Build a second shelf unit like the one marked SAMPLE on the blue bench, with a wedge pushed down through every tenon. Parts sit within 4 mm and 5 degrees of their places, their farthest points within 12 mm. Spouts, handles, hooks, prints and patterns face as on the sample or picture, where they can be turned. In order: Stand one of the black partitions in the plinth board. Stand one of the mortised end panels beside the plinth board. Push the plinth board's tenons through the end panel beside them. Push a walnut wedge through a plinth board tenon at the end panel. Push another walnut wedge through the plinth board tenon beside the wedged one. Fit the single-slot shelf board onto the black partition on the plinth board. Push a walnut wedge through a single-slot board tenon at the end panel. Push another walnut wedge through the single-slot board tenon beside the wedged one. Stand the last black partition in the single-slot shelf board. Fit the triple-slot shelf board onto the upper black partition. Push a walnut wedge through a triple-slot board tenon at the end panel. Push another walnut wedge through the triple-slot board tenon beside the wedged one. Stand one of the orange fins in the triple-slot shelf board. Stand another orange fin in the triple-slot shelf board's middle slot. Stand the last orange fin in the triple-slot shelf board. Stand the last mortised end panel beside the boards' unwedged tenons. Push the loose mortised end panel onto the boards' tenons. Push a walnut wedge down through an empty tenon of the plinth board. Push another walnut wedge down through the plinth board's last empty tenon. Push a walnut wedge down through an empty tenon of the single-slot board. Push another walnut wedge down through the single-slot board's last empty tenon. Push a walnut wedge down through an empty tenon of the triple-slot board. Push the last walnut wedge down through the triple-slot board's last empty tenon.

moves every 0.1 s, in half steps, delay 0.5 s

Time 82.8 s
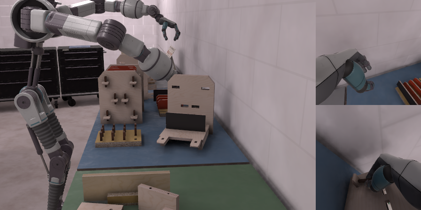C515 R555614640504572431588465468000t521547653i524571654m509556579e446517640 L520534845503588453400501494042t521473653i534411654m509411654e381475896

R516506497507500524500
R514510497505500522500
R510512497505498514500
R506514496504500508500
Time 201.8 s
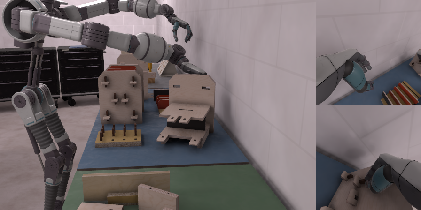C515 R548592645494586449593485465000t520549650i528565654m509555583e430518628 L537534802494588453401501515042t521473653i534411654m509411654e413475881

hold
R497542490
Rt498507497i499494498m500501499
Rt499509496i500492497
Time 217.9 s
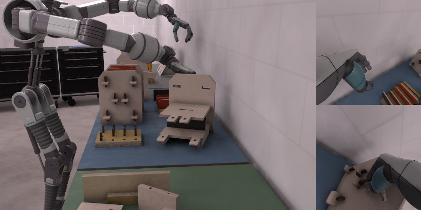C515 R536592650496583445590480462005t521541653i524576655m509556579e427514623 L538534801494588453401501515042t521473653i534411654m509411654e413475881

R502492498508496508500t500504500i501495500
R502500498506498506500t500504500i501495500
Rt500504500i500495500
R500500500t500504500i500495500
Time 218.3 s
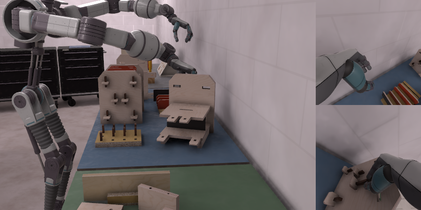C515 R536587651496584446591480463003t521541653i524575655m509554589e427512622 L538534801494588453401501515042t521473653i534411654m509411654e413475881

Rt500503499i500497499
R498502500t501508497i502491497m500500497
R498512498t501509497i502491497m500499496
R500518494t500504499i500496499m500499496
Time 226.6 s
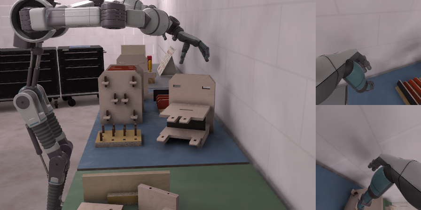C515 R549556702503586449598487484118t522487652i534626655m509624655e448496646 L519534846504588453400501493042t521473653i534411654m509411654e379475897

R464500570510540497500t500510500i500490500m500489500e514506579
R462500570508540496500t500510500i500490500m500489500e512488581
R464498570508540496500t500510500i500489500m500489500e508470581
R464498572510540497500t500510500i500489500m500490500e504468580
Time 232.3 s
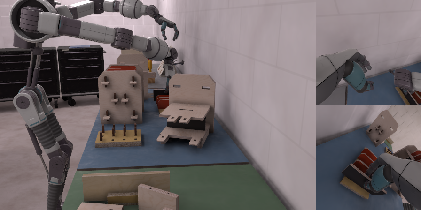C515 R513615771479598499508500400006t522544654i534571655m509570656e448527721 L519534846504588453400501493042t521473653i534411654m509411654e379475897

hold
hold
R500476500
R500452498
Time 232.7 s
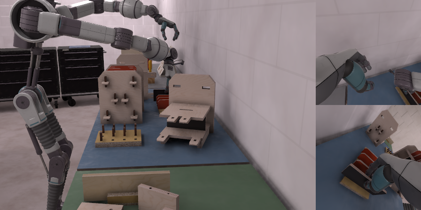C515 R513616771479598499508500400005t522545653i534570655m509570654e448527721 L519534846504588453400500493042t521473653i534411654m509411654e380475897

R503430488500492500500
R503426476500484504500
R506418462500472506500e526440431
R509412450500464506500e526414423
R511410440498460506500e522406415
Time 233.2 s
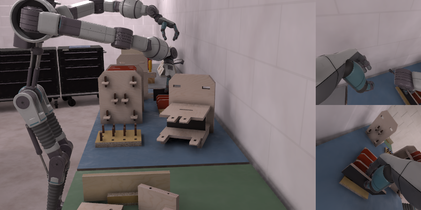C515 R513613771479598499508500400005t522545653i534570654m510570654e448527720 L519535846504588453400500493042t521473653i534411654m509411654e379475897

R509410436500462506500e516414413
R509416432500462508500e511428408
R512412429500460508500e503428404
R512416425500460508500e497414410
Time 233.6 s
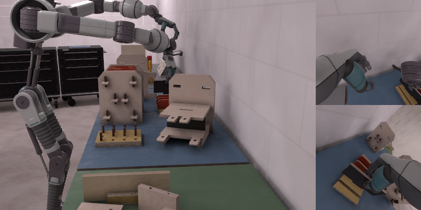C515 R514597765477597495522500402005t522545653i534570654m510570654e452518710 L519534846504588453400500493042t521473653i534411654m509411654e379475897

R512418421500462506500e489406409
R512420417500462506500e483414407
R510422414500462506500e477432401
R511426410500462506500e473446398
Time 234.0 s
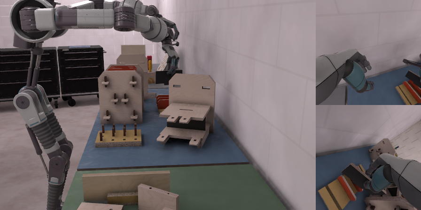C515 R516579752476596488548501412005t522545653i534570654m510570654e456500692 L519534846504588453400501493042t521473653i534411654m509411654e379475897

R513430409500464506500e469452398
R513432407500464506500e465458400
R513434407500466506500e461464402
R513434405500466506500e455468402
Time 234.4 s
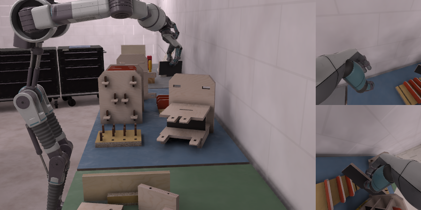C515 R518563736476595481570504429005t522545653i534570654m510570654e454483673 L519534846504588453400501493042t521473653i534411654m509411654e379475897

R511438404500466506500e455486402
R511442400500466506500
R513444399500468506500
R513442397500468504500
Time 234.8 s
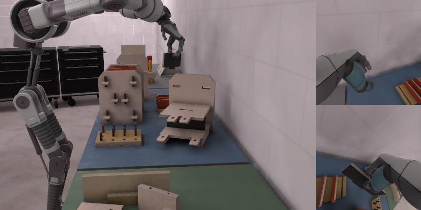C515 R520549717478594475586507449005t522545653i534570654m510570654e447473652 L519535846504588453400500493042t521473653i534411654m509411654e380475897

R511448398500468504500e444494419
R511452396500468504500e444498423
R513454395500466506500e444500429
R513464393500464506500e445510431
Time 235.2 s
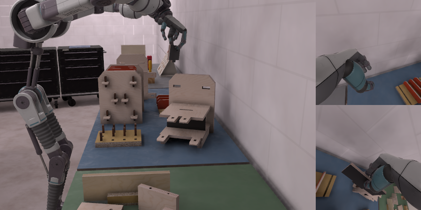C515 R523537697481593470595510471005t522545653i534570654m510570654e438469633 L519535846504588453400500493042t521473653i534411654m509411654e379475897

R513466393502462506500e445512435
R511478396500462506500e449518441
R511486398500462506500e455520450
R511498408500460506500e458522456
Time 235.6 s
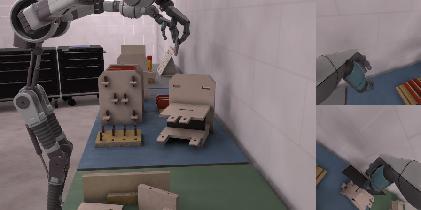C515 R525526676486593466599513494005t522545653i534570654m510570654e427468616 L519534846504588453400501493042t521473653i534411654m509411654e379475897

R508510414500460506500e464522462
R508522422500460504500
R508532426500460504500
R507544432500460506500
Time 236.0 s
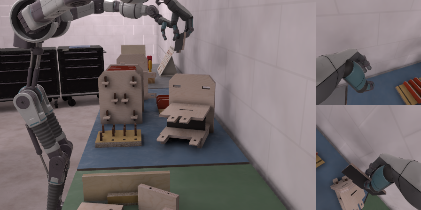C515 R528521654491592463596517520005t522545653i534570654m510570654e416470603 L519534846504588453400501493042t521473653i534411654m509411654e379475897

R507556440498460506500
R505568448498460506500
R504578454500460506500e496532492
R504588460500462506500e500532496
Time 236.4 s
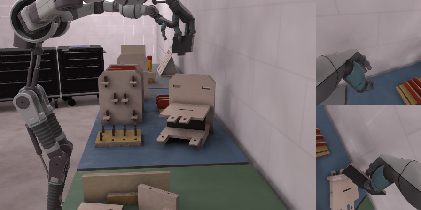C515 R530523637499592462586520546005t522545653i534570654m510570654e409475595 L519534846504588453400501493042t521473653i534411654m509411654e379475897

R504596466500462506500e506536500
R501610474500462506500e512542503
R501614482500462506500t502512496m499495498e516544507
R501606488500466504500e518542509
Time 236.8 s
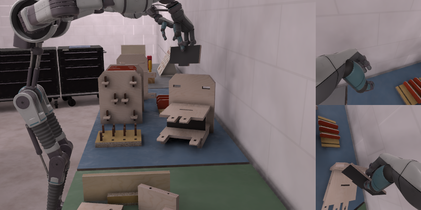C515 R531535625506592462569524568005t522545653i534570654m510570654e407482592 L519534846504588453400501493042t521473653i534411654m509411654e379475897

R500594494500472504500e515536511
R498580498498482502500
R498566502498490502500
R500542502
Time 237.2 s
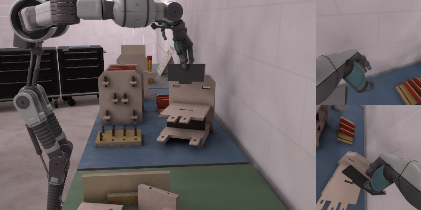C515 R532556619512593464547526584005t522545653i534570654m510570654e408489591 L519535846504588453400500493042t521473653i534411654m509411654e379475897

R500532502
R498520500
hold
hold
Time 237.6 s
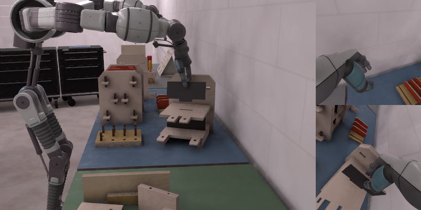C515 R532574618516593466532528591004t522545653i534571654m509570654e411497593 L519535846504588453400500493042t521473653i534411654m509411654e380475897

hold
hold
R500504502500496498500
R502510504500494498500
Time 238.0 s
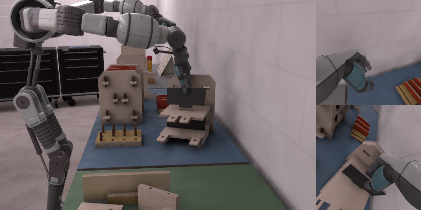C515 R532580618516593466531528591004t522545653i534571654m509570654e412500594 L519534846504588453400500493042t521473653i534411654m509411654e379475897

R500514504500492498500
R502512504
R502508506500496500500
R504504508502498500500
R502502506504500498500
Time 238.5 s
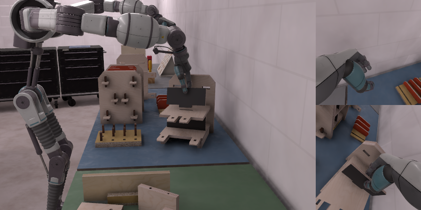C515 R532580618517593466530528591004t522545653i534571654m509570654e411501594 L519534846504588453400501493042t521473653i534411654m509411654e379475897

R498500500508500496500
R493498490516498495500
R489498479522498493500
R489500473526498493500
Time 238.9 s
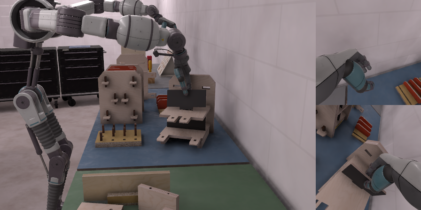C515 R532583619519593467527527592004t522545653i534571654m509570654e412502594 L519534846504588453400500493042t521473653i534411654m509411654e380475897

R491500478524498493500e477514483
R495500484518500495500
R499504490512500499500
R500506492508500502500
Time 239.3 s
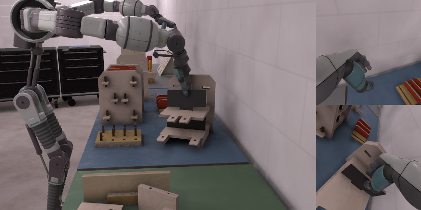C515 R532583620521594473526521594004t522545653i534571654m509570655e410503593 L519534846504588453400500493042t521473653i534411654m509411654e379475897

R502508494506500504500
R502508494504500504500
R502508494504500504500
R502508494504500504500
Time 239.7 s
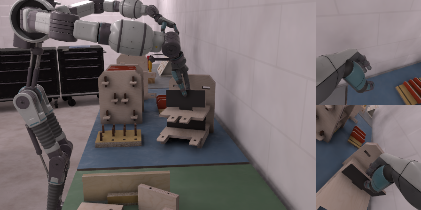C515 R531582616526596488526505596004t522545653i534571654m509570654e405506590 L518534846504588453400500493042t521473653i534411654m509411654e380475897

R502510496
hold
R502510498500498502500
hold
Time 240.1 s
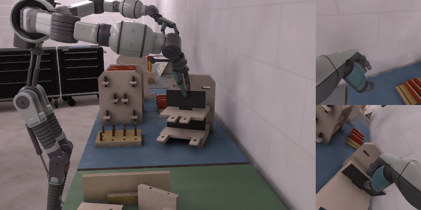C515 R531582615524597493526500596004t522545653i534571654m509570654e406508590 L519534846504588453400500493042t521473653i534411654m509411654e379475897

hold
hold
R500500500496500502500t501511497i498493498m499495498
R502494502492500502500
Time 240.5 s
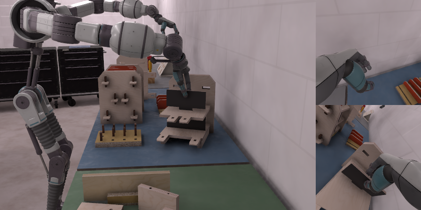C515 R531582614523597495526499596004t522546653i534571654m509570654e408508591 L518534846504588453400501493042t521473653i534411654m509411654e380475897

R502492508486500501500
R501490512484500501500
R501492516482500501500
R501494514482500499500
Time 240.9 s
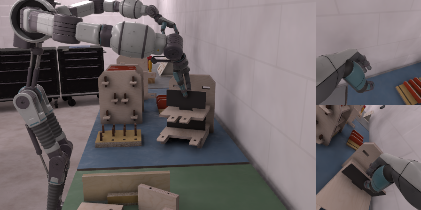C515 R532582614522597495526499597004t522546653i534571654m509570654e408509592 L518534846504588453400501493042t521473653i534411654m509411654e380475897

R501494514484500499500
R501496512484500501500
R501498512486500501500e508480506
R501498510488500499500
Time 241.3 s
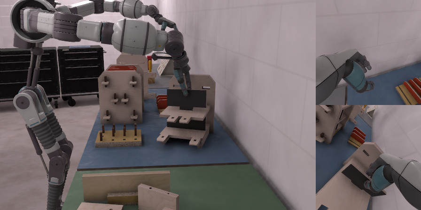C515 R532581615521597486526508596005t522545653i533571655m509570655e408506592 L519534846504588453400501493042t521473653i534411654m509411654e380475897

hold
hold
hold
hold
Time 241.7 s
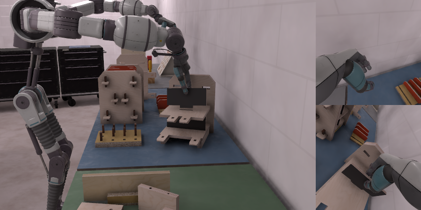C515 R532580618521595475526519595005t522545653i533571655m509570655e409504592 L519534846504588453400501493042t521473653i534411654m509411654e379475897

hold
hold
hold
R500508502498500502500
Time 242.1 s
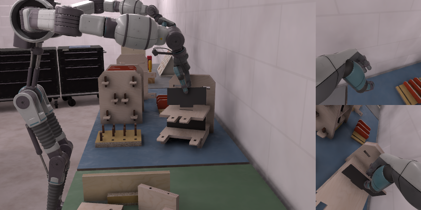C515 R532580618521593471526523594005t522545653i533571655m509570655e410501593 L519534846504588453400500493042t521473653i534411654m509411654e379475897

R500516504498502504500
R502518506
R504512508500500502500
hold
R500502504504500500500
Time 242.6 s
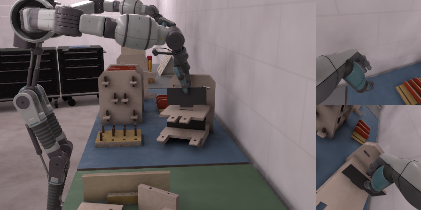C515 R532580618521593472526523594005t522545653i533571655m509570655e410501593 L519534846504588453400501493042t521473653i534411654m509411654e379475897

R496500494512500497500
R493500486520500493500
R489498475526498491500
R489500475528498491500
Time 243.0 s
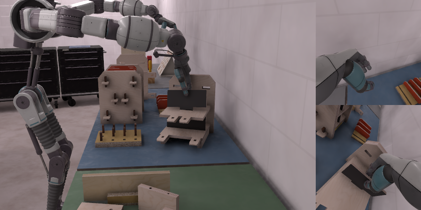C515 R533583620519594471526524594004t522545653i533570655m509570655e412502594 L519534846504588453400500493042t521473653i534411654m509411654e379475897

R491500480522498493500
R497502488514500497500
R500500494508500500500
R502502494506500504500
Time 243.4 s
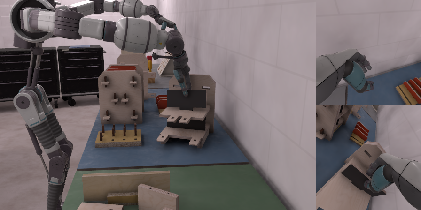C515 R532583618522595480526514595004t522545653i533570655m509570655e410504593 L519534846504588453400501493042t521473653i534411654m509411654e379475897

R504502496506500504500
R504502494506500504500
R504502494504500504500
R502502494504500504500
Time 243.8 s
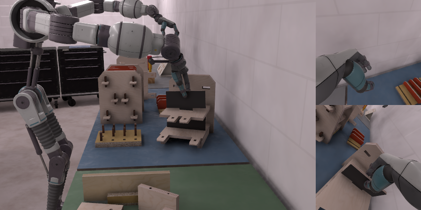C515 R531583615526596493526500597004t522545653i533570655m509570655e405508590 L519534846504588453400501493042t521473653i534411654m509411654e379475897

hold
hold
hold
hold
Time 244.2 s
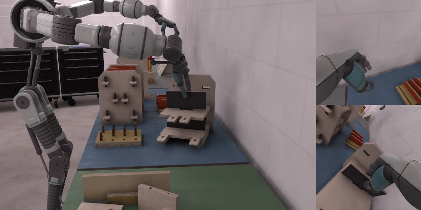C515 R531584614523597497526497597004t522545653i533570655m509570655e407509591 L519534846504588453400500493042t521473653i534411654m509411654e379475897

R500500500
R500502500
R500508500t500511497
R500510500t500506499i500497499m500498500
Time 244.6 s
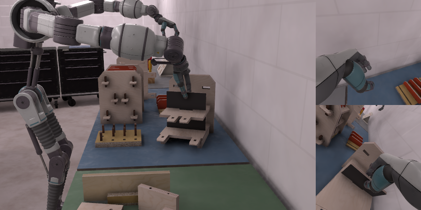C515 R532584614522598499526496597004t522545653i533570655m509570655e408510592 L519534846504588453400500493042t521473653i534411654m509411654e379475897

Rt501500500i500501500m500499500
R500502502t501500500m500501500
Rt500499500
Ri500501500m500501500
Rt500499500i500502500m500502500
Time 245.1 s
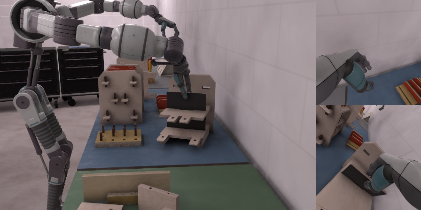C515 R531585614522598498526496597005t521545653i533570655m509570655e409510592 L519534846504588453400501493042t521473653i534411654m509411654e379475897

Rt500495500i500505500m500505500
Rt500493500i500506500m500506500
Rt500495500
Rt500499500
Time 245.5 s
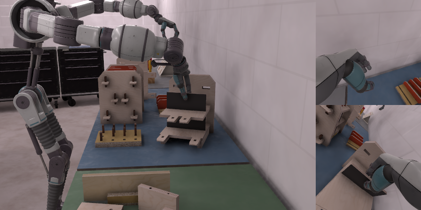C515 R531585614522598498526496597008t522543654i533572655m509571655e409511592 L519534846504588453400500493042t521473653i534411654m509411654e379475897

hold
hold
R500492500
R500480500e500484498
R500458500
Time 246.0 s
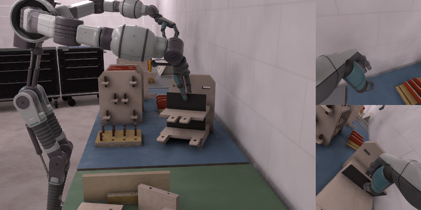C515 R531585614522598498526496597020t521537654i533578655m509577655e409511592 L519534846504588453400501493042t521473653i534411654m509411654e379475897

R498436502
R489422515t500497500i500502500m500503500
R472418539500496502500i500503500
R459424564500494504500e469464476
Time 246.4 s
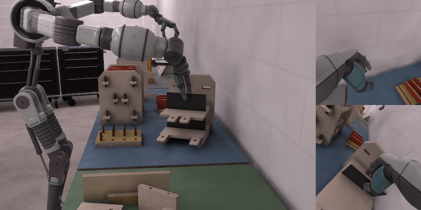C515 R532585614522598498526496597020t521538654i533578655m509578655e409511592 L519534846504588453400500493042t521473653i534411654m509411654e379475897

R452430576500494504500e469464478
R450438584500494506500
R447442587
R447456593502494506500
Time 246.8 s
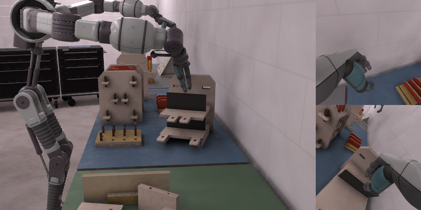C515 R531574615522598498526496597021t521538654i533579655m509578655e407506590 L519534846504588453400500493042t521473653i534411654m509411654e379475897

R447460595502494504500e488484491
R449464600502494504500e492482496
R447472599500496504500e496486498
R447478601502494504500e500490500
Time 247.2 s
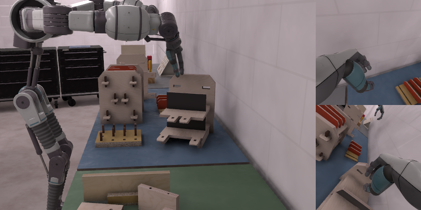C515 R522559629520598498522497598025t521535654i533581655m509581655e400499586 L519534846504588453400501493042t521473653i534411654m509411654e379474897

R447484601502494504500e508492504
R449488604502494504500e514492509
R449492606500496504500e515492511
R449500606502496504500e519492513
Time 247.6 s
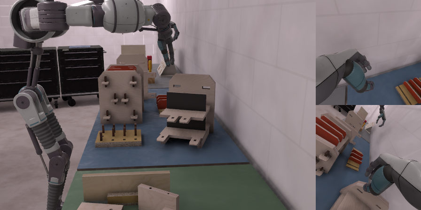C515 R511551649517598499519498598025t521535654i533581655m509581655e397496584 L519535846504588453400500493042t521473653i534411654m509411654e380475897

R449504604502496504500e523494515
R449506604502496504500e529494520
R451506606500496502500e535496524
R451510606500496502500e539494528
